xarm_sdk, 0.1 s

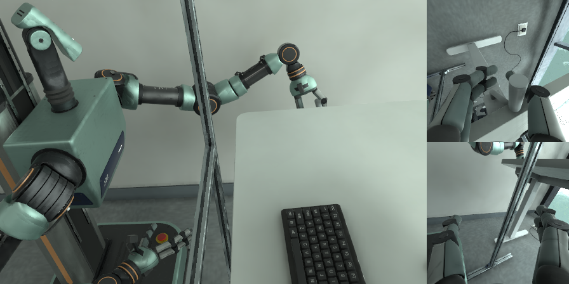R 270 -96 536, 50 86 -7, 84 -47 28, 126, tips 0 -75 146, 12 74 147, -12 74 147. L 734 329 620, 37 -29 -88, 90 -14 42, 14, tips 0 23 148, 12 -8 146, -12 -9 146. Camera 547 -793 1347, -13 80 -58, 99 7 -13
right.set_servo_cartesian([269.7, -95.5, 536.4, 104.6, -73.1, 135.6])
right.set_gripper_position(850)
right.move_thumb(0.0, -74.9, 145.6)
right.move_index(11.5, 73.6, 146.7)
right.move_middle(-11.5, 73.6, 146.7)
left.set_servo_cartesian([734.4, 329.4, 619.8, 154.5, 12.1, 75.1])
left.set_gripper_position(96)
left.move_thumb(0.0, 22.9, 148.4)
left.move_index(11.5, -8.3, 146.3)
left.move_middle(-11.5, -8.5, 146.0)

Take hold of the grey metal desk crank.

right.set_servo_cartesian([266.8, -96.3, 537.1, 104.1, -73.0, 136.0])
left.set_servo_cartesian([691.8, 327.0, 611.3, 151.2, 9.8, 72.0])
left.set_gripper_position(2)
left.move_thumb(0.0, 4.9, 143.4)
left.move_index(11.5, -8.8, 146.3)
left.move_middle(-11.5, -9.2, 146.9)
